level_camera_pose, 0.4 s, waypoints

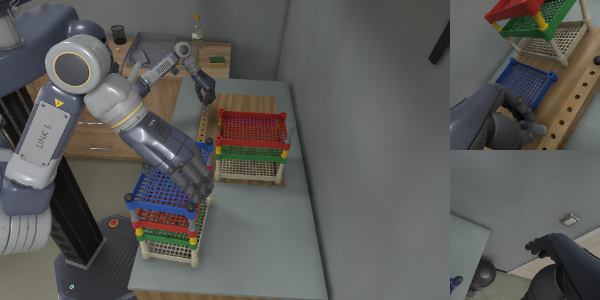R -71 420 348, 0 100 0, 95 0 -30, 96, tips 15 -12 123, 21 106 124, 4 106 125, -13 107 122, -28 104 102. L -60 817 1119, 0 100 0, -88 0 47, 7, tips 15 -35 124, 24 -55 125, 7 -59 125, -10 -40 60, -21 -39 54. Base. Camera 945, 3 71 71, 100 -4 0
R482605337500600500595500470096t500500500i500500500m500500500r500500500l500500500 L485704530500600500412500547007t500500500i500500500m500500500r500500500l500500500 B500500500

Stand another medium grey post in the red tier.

L498685521500600500412500547000t501489497i499505499m500504499r500499497l500499498
